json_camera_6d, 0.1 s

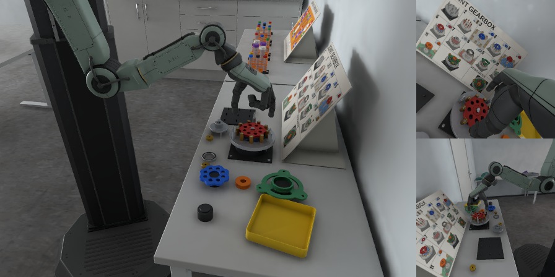R 141 -87 985, 1 84 55, 98 10 -17, 64, tips 20 0 149, 20 112 150, 8 52 90, -14 48 80. Base. Camera 603, -2 -84 -54
{"arm": {"position": [0.141, -0.087, 0.985], "rotation": [0.195, -0.537, 0.820, 0.981, 0.100, -0.168], "gripper": 0.064, "thumb": [0.020, 0.000, 0.149], "index": [0.020, 0.112, 0.150], "middle": [0.008, 0.052, 0.090], "ring": [-0.014, 0.048, 0.080]}, "base": [0.000, 0.000, 0.000]}

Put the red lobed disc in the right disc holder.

{"arm": {"position": [0.143, -0.079, 0.988], "rotation": [0.197, -0.535, 0.821, 0.980, 0.093, -0.174], "gripper": 0.064, "thumb": [0.020, -0.001, 0.149], "index": [0.020, 0.112, 0.150], "middle": [0.008, 0.052, 0.090], "ring": [-0.014, 0.049, 0.080]}, "base": [0.000, 0.000, 0.000]}
